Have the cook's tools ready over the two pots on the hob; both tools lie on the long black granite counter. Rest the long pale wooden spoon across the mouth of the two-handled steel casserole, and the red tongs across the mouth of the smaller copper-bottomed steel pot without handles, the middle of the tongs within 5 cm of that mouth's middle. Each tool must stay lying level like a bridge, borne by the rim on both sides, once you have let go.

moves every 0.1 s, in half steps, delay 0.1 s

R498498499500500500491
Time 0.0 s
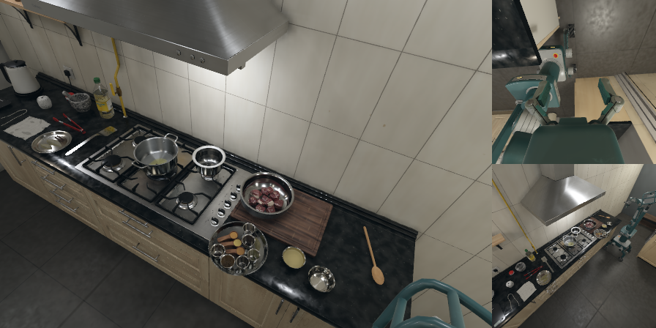C543 R717732309500600500588500452070

R492500516500498500500
R481506544500494500481
R472512569500490500500
R465516583500488500489
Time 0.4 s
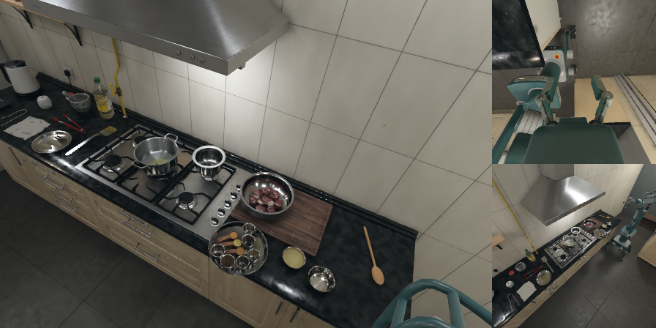C543 R713734318500600500590500456050

R462516593500488500500
R462516593502488501488
R462518593502488501500
R462518593502488501500
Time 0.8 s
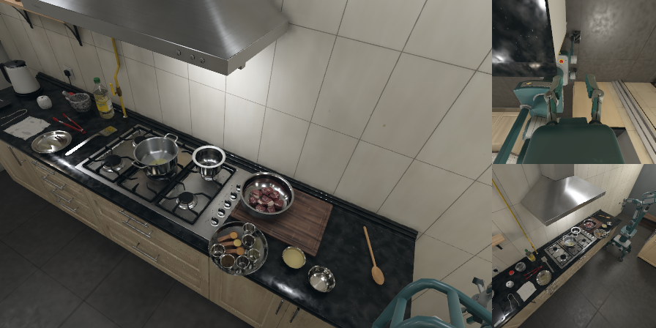C543 R705739338500600499593500464032

R462516593502488501500
R462516593502488501500
R462518593502488501500
R462518593502488501500
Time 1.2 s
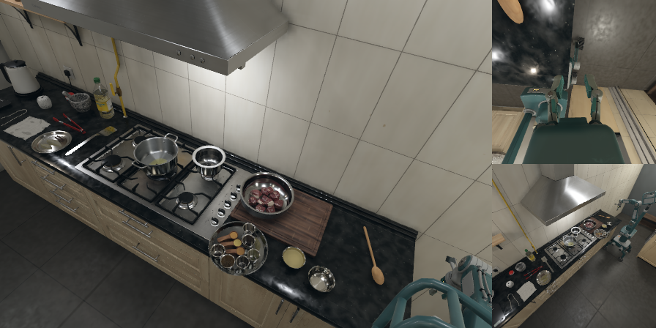C543 R697743358500600500596500473032

R462518593501488498500
R463522591501488498500
R463528591502488501500
R463532589502488501500
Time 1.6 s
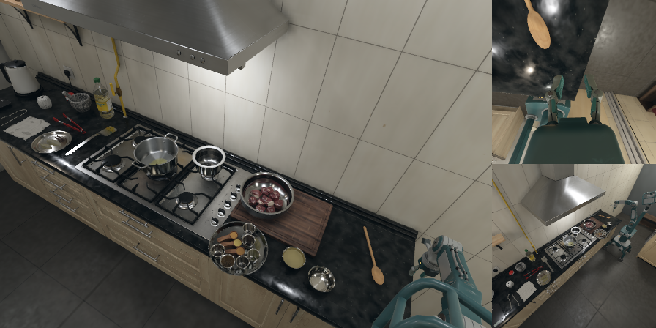C543 R688748378500600499598500482032

R464536585502488501500
R468544582502488501500
R469554578502488501500
R472560571502492501500
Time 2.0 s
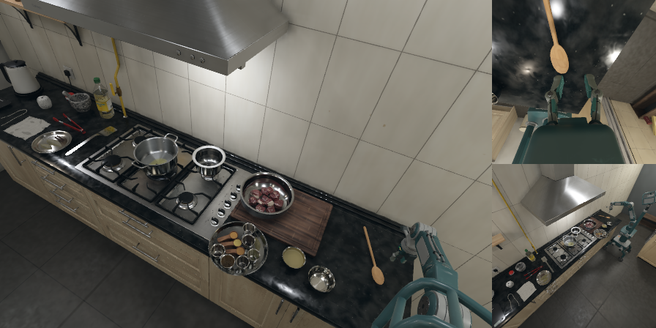C543 R681758397500600500600500491032

R478562558502496501500
R483560545
R486554533
R490546522
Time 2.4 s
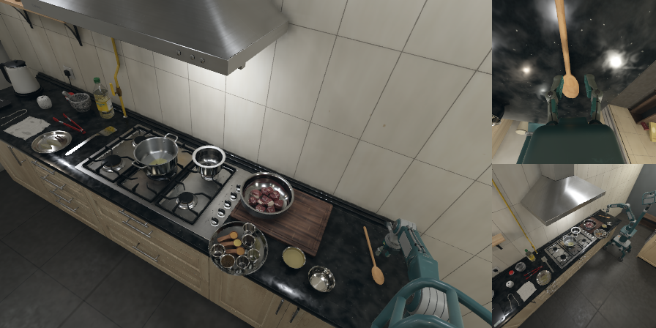C543 R676772408500600500600500492032

R495530513
hold
hold
hold
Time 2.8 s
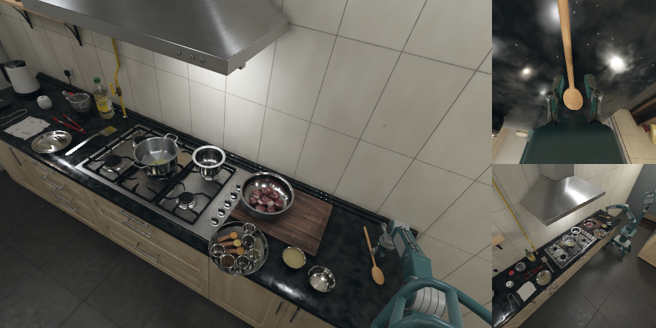C543 R675776410500600500600500492032

hold
hold
R502494494
hold
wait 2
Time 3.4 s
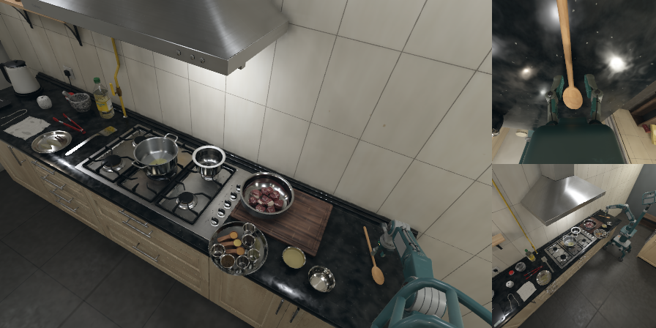C543 R675776409500600500600500492032

R500498500
R499500502
R498502506
R500502506
R500502506
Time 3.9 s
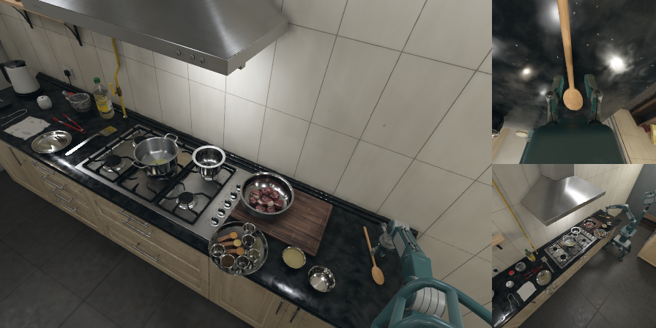C543 R675777411500600500600500492032

R500502506500498500500
R497504508
R498504506500500500500
R498502506
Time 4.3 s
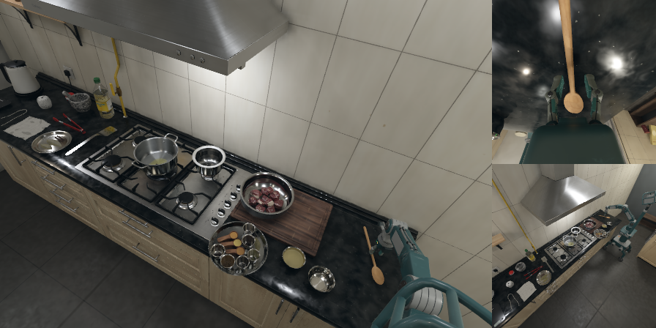C543 R675778413500600500600500493032

R498502506
R498504506
R500504506
R501506504
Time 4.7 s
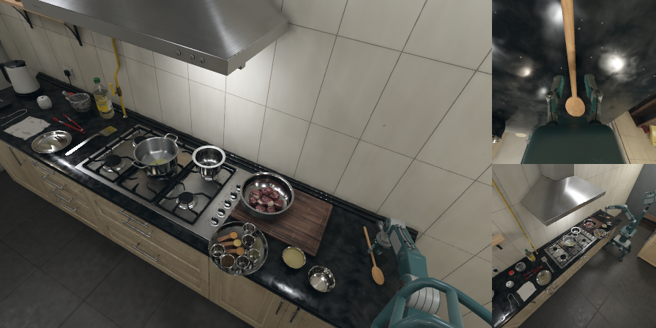C543 R674779414500600500600500493032

R499506502
R500506500
R501506498
R501508496
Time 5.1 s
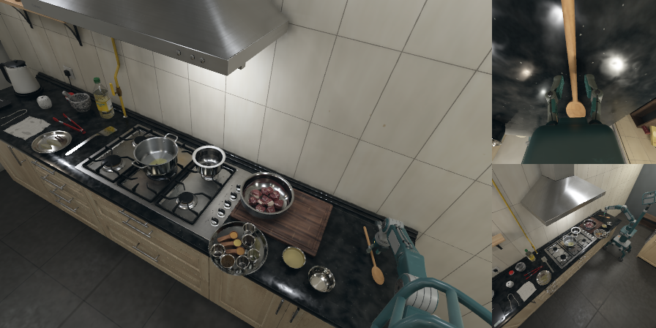C543 R674781415500600500600500493032

R501508496
R501508498
R501508498
R501508498
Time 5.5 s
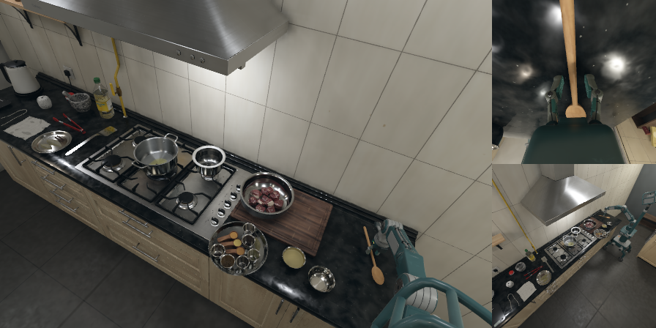C543 R674784415500600500600500493032

R501508498
R501496498
hold
hold
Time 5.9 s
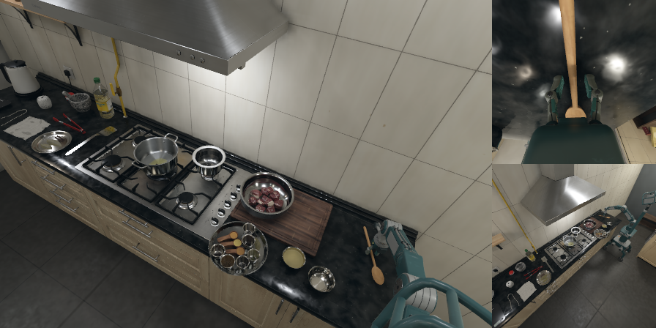C543 R674784415500600500600500493032

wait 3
R501494496
R501492496500500500468
hold
hold
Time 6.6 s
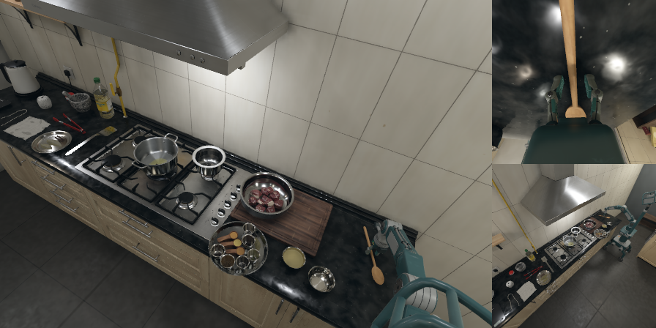C543 R674784415500600500600500493030

hold
hold
hold
hold
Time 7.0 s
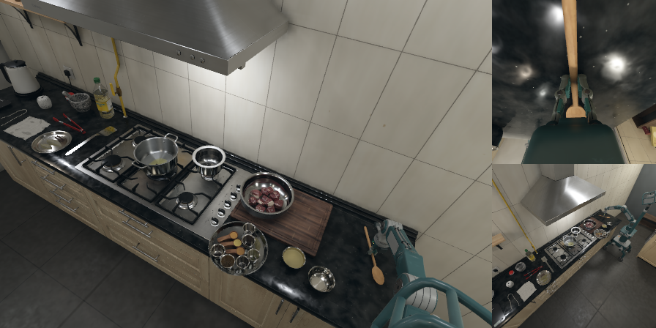C543 R674784415500600500600500493010

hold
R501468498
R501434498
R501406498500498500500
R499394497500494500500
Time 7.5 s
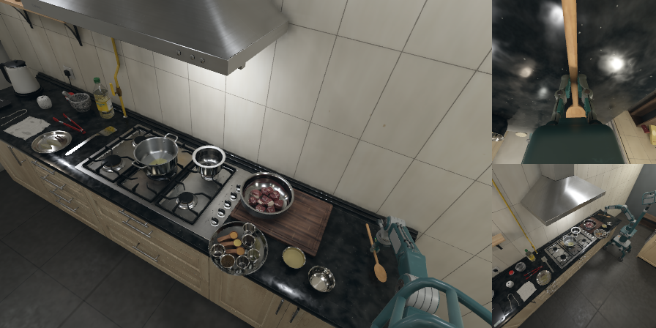C543 R674775415500600500600500493010

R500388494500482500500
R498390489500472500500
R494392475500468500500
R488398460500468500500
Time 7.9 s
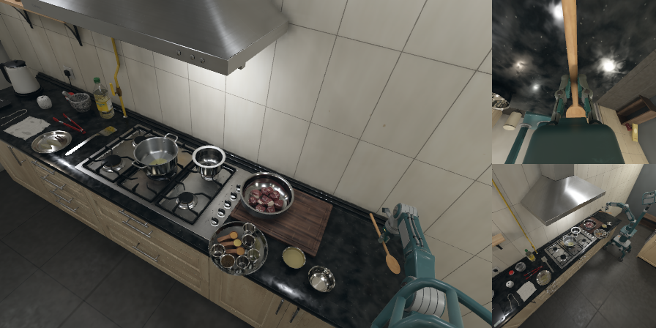C543 R673749413500600500599500511010

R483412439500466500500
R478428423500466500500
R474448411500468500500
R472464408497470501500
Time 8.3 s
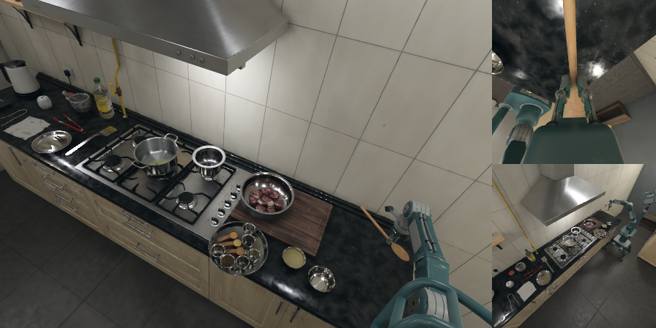C543 R669734398501600501593499535009

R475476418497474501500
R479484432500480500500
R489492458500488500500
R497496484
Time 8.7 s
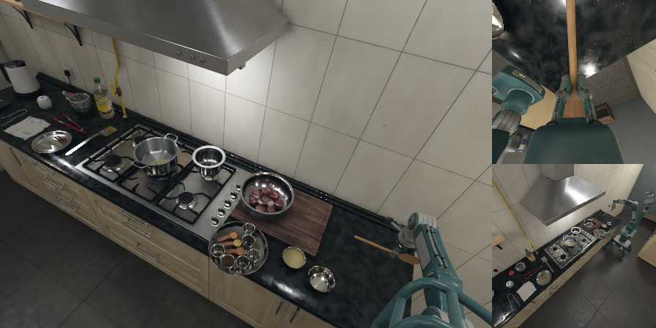C543 R664731384501600501587499549009

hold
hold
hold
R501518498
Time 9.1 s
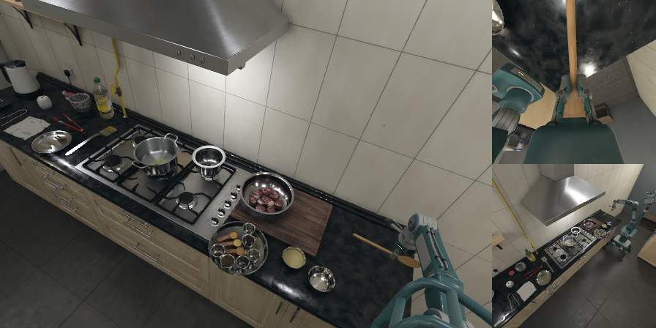C543 R664731384500600500587500550009

R500542500
R497560501
R497566501
R497568501
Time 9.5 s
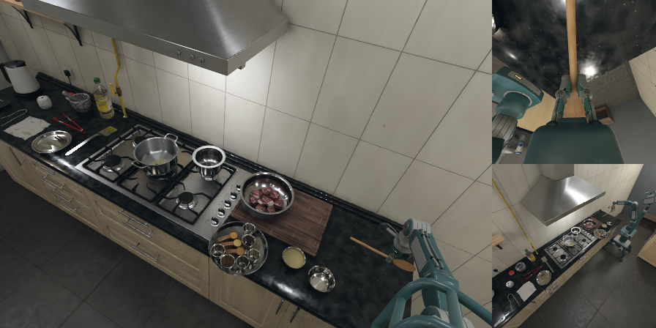C543 R664743385500600500587500549009

R497566501
R497558501502500501500
R500550500
R504546493
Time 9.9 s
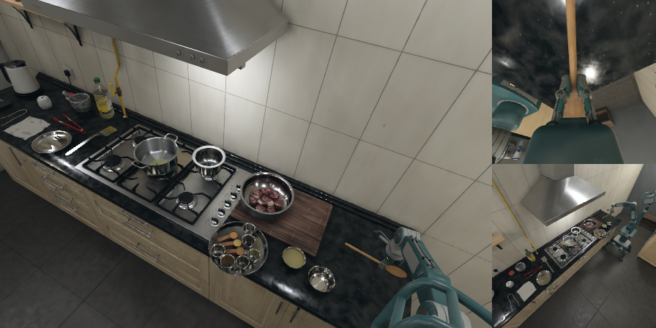C543 R663757386500600500587500549009

R507542486
R508538484
R508540484
R508540484498500499500
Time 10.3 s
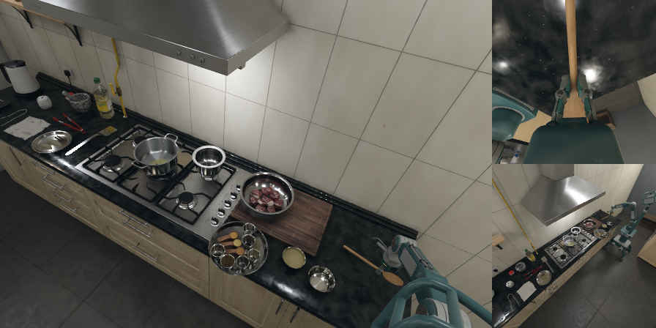C543 R665766383500600501587500549009

R507540486
R507540486
R506540487
R506542489
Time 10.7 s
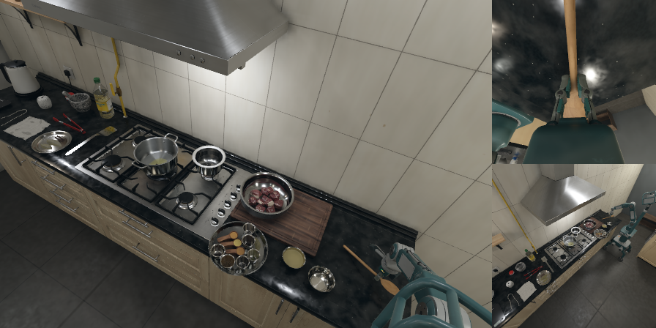C543 R666776381500600500587500549009

R504540493
R503530492
R502520494500500500523
R501510496
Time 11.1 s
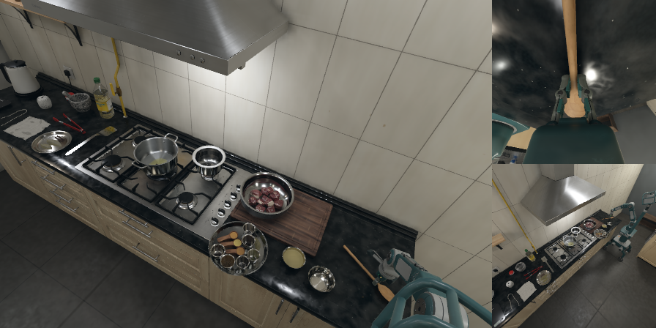C543 R667783380500600500587500549011

hold
hold
R498496499
R492492512
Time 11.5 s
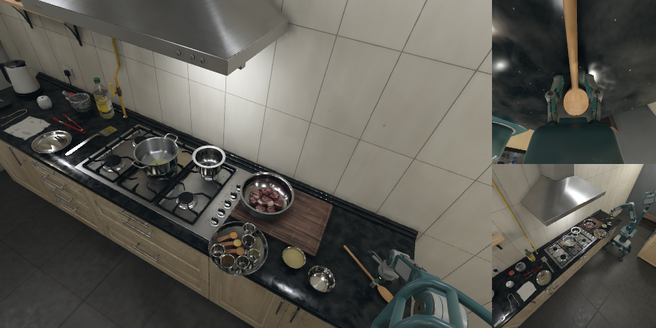C543 R667784380500600500587500549032

R485486526
R483484532
R483486530
R490492518
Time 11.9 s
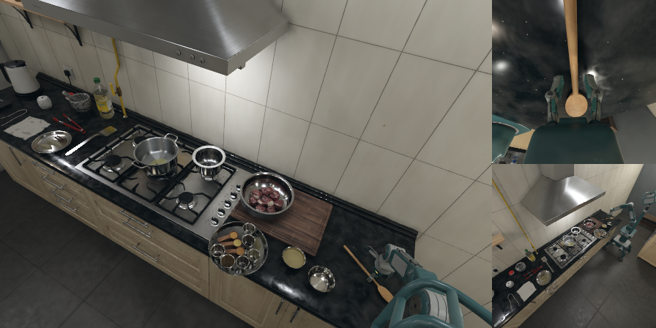C543 R663782386500600500587500549032

R496494505
hold
hold
R496504507
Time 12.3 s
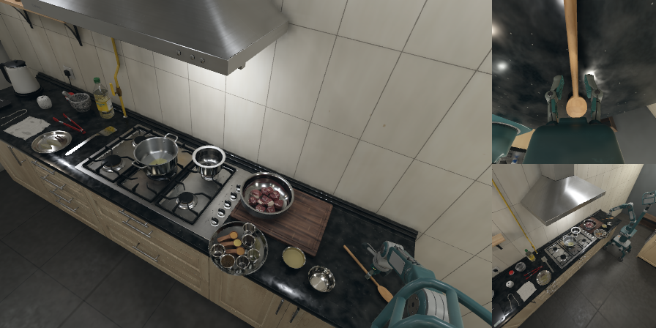C543 R663781387500600500587500549032

R490510518500502500500
R488510523
R491508520
R494504511
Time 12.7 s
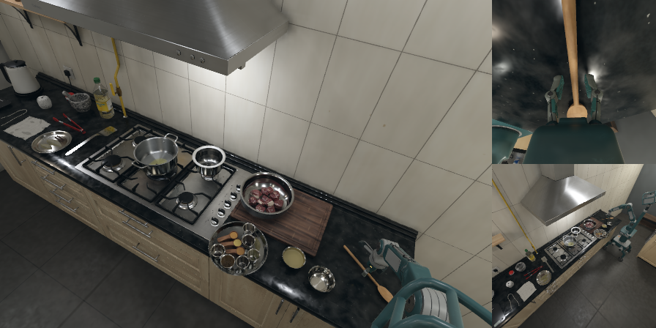C543 R660784392500600500587500549032

hold
hold
R501496496500500500468
hold
hold
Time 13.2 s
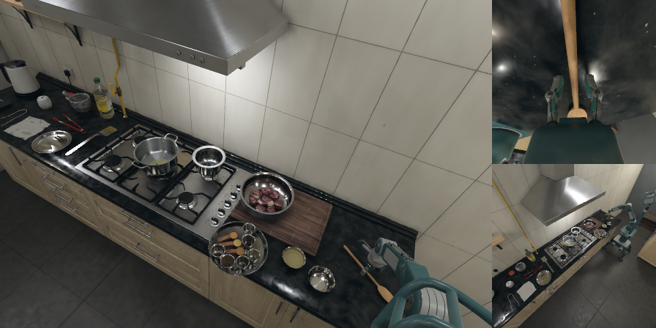C543 R660784392500600500587500549030

hold
hold
hold
hold
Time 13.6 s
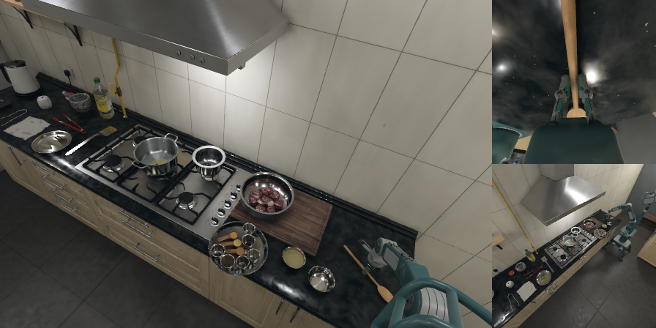C543 R660784392500600500587500549010

hold
R501468498
R501438498
R501412498
R501398498500498500500
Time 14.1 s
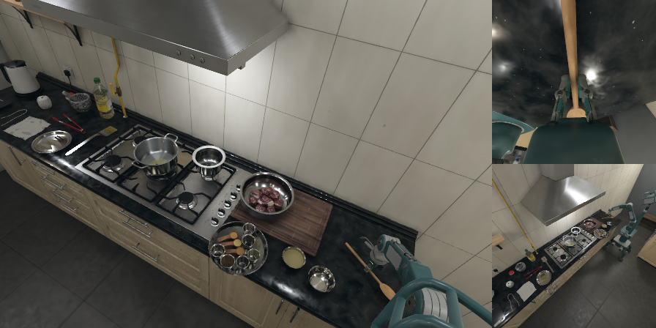C543 R660773392500600500587500549010

R501390496500490500500
R504392495500482500500
R509392492500478500500
R515394486500478500500
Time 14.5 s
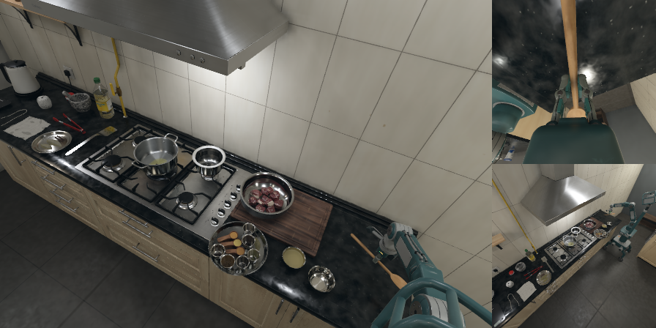C543 R661750392500600500581500558010

R527404477500480500500
R538416469500480500500
R546440465500482500500
R544462464500486500500
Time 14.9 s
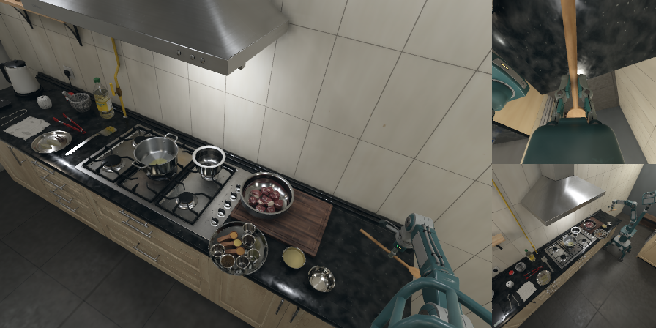C543 R668733386500600501572500570010

R527482476
R510492489500498500500
hold
hold
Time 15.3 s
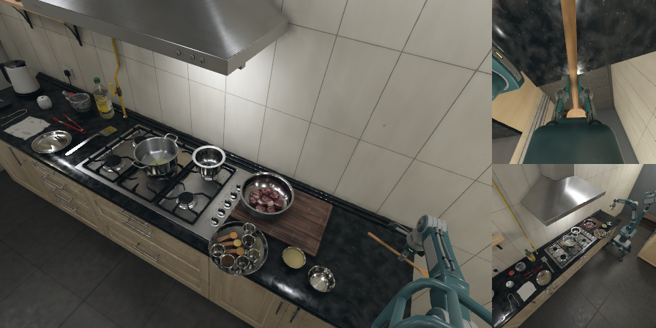C543 R672731383500600500569500572010

B500501500
B500504500
B499508500
B499513500
B499517500
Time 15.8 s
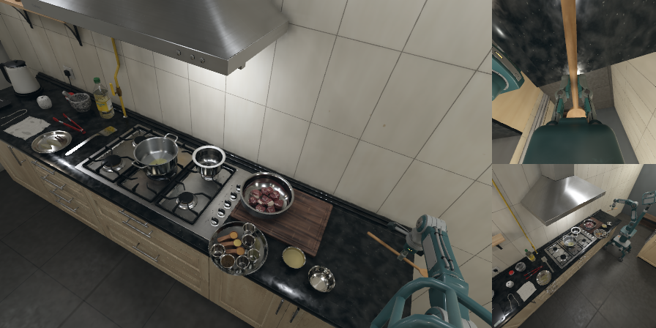C543 R670731384500600501569500572010

B499521500
B498525501
B498529501
B498533501
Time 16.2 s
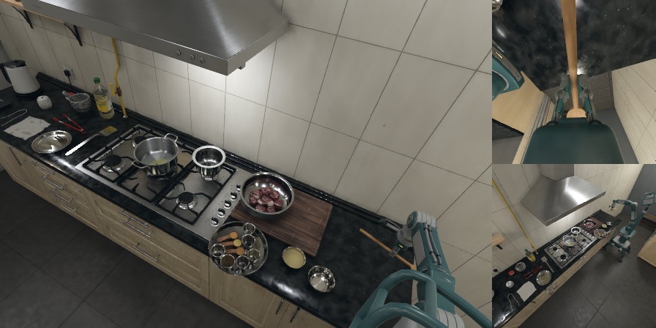C543 R661731388500600501569500572010

B497537500
B497540500
B497544501
B497547501
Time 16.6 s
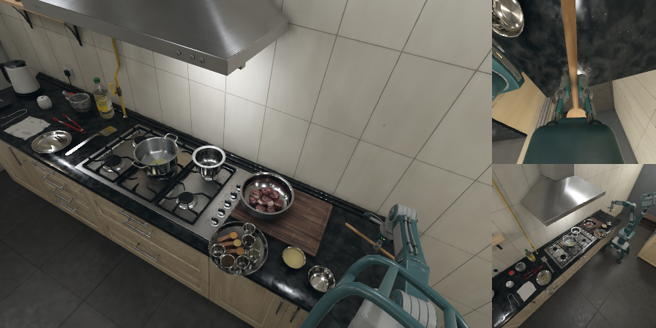C543 R646731395500600501569500572010

B496551501
B496554501
B496557501
B496559501
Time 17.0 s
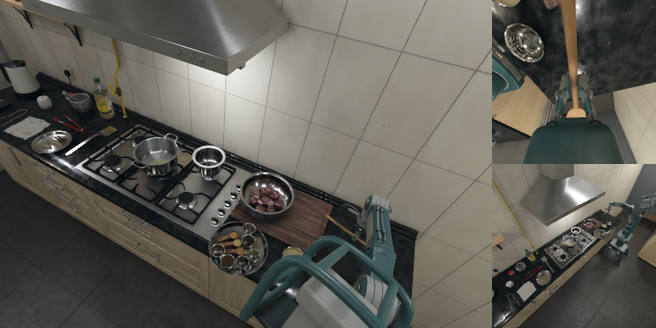C543 R625731405500600501569500572010

B496562501
B496565501
B496567501
B495569501
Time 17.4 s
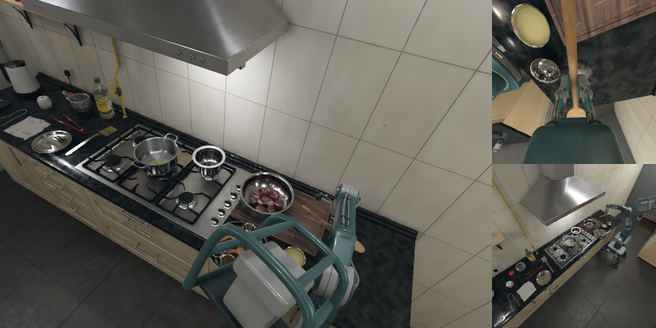C543 R600731417500600501569500573010

B495570501
B495572501
B495574501
B495575501
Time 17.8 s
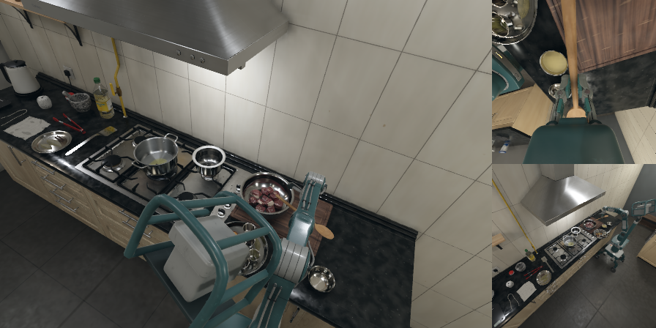C543 R572731430500600501569500573010

B495575501
B495576501
B494576501
B494576501
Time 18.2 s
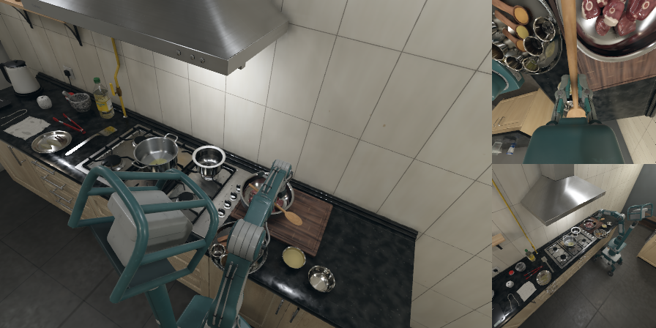C543 R541731443500600500568500573010

B495576501
B495576502
B495575502
B495574501
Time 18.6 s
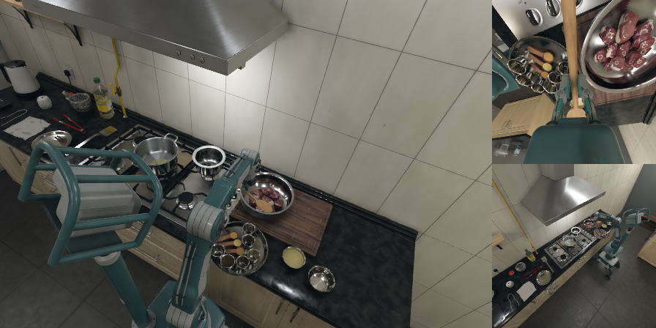C543 R510731457500600500568500573010

R501496498 B495572501
B495571501
B495570501
B495569501
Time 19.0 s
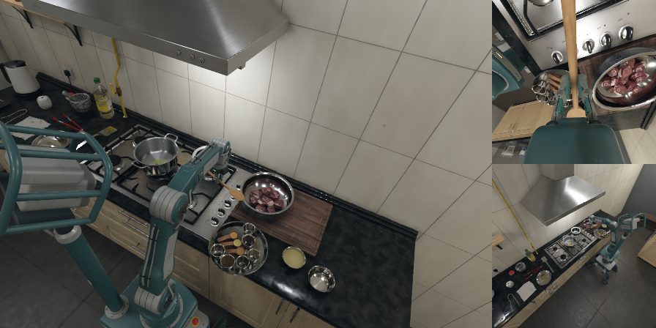C543 R481731470500600500568500573010

B495566501
B496564501
B496561501
B496558501
